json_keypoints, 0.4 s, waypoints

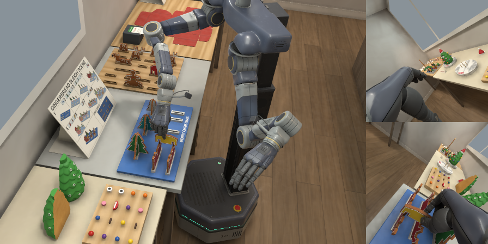R 388 215 937, -3 8 -100, 42 91 6, 0, tips 15 38 124, 16 56 126, 7 44 69, -10 41 61, -21 40 55. L 233 698 1169, 39 27 -88, -73 -49 -48, 96, tips 15 12 123, 21 -106 124, 4 -106 125, -13 -107 122, -28 -104 102. Base. Camera 662 1451 2128, -21 -72 -66, -97 22 6
{"right": {"points": [391.6, 206.0, 1056.5, 383.8, 206.4, 936.4, 392.1, 224.5, 937.6], "thumb": [15.2, 37.8, 124.5], "index": [16.0, 56.1, 125.7], "middle": [6.6, 43.8, 68.7], "ring": [-9.9, 40.8, 61.1], "little": [-21.3, 40.3, 55.0]}, "left": {"points": [185.6, 664.9, 1274.1, 190.6, 669.2, 1141.0, 274.9, 726.3, 1196.6], "thumb": [15.1, 12.1, 123.1], "index": [21.1, -105.7, 124.2], "middle": [4.0, -106.2, 125.3], "ring": [-12.5, -106.9, 121.5], "little": [-28.1, -104.4, 102.2]}, "base": [0.0, 0.0, 0.000]}

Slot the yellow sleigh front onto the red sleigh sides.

{"right": {"points": [391.0, 205.1, 1032.2, 383.7, 205.9, 912.1, 391.8, 224.1, 913.3], "thumb": [15.7, 42.5, 123.2], "index": [16.2, 50.7, 124.0], "middle": [6.5, 43.8, 69.2], "ring": [-10.0, 40.5, 61.8], "little": [-21.0, 40.3, 54.9]}, "left": {"points": [185.6, 664.6, 1274.2, 190.5, 669.1, 1141.1, 274.9, 726.1, 1196.7]}}
